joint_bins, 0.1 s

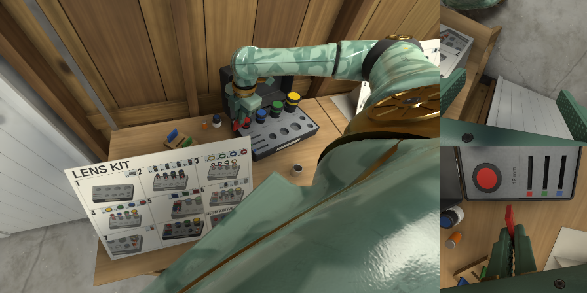R joints 49 72 -63 106 101 -93 -27, 392 -407 946, 1 0 -100, -100 5 -1, 5. L joints 80 62 -66 127 139 -131 94, 363 267 1127, -1 1 -100, 30 95 0, 110. Torso joints 417. Base. Head -42 55. Camera 95 -49 1443, 43 -38 -82, -67 -74 0

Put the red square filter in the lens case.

120 134 126 125 123 142 131 0 128 128 128 128 128 128 128 255 128 128 128 128 128 128
